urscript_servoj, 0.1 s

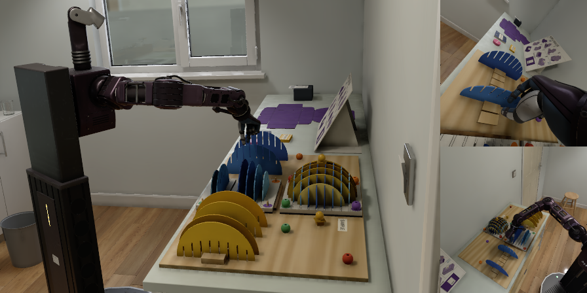R joints 47 100 -60 102 102 -41 -12, 402 -455 156, -1 0 -100, 98 20 -1, 3, tips 18 27 105, 18 51 105, 5 33 54, -8 32 49, -18 32 46. Torso joints 692. Base. Camera -858 -1655 683, 65 70 -30, 72 -70 -6
servoj([0.8275, 1.7508, -1.0454, 1.7852, 1.7760, -0.7187, -0.2127])
rq_move(245)
set_thumb([0.018, 0.027, 0.105])
set_index([0.018, 0.051, 0.105])
set_middle([0.005, 0.033, 0.054])
set_ring([-0.008, 0.032, 0.049])
set_little([-0.018, 0.032, 0.046])
set_torso([0.692])
set_base([0.000, 0.000, 0.0000])

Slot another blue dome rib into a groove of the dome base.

servoj([0.8672, 1.6099, -1.0044, 1.6299, 1.8886, -0.8525, -0.5276])
rq_move(246)
set_index([0.019, 0.051, 0.105])
set_base([0.000, 0.000, 0.0001])
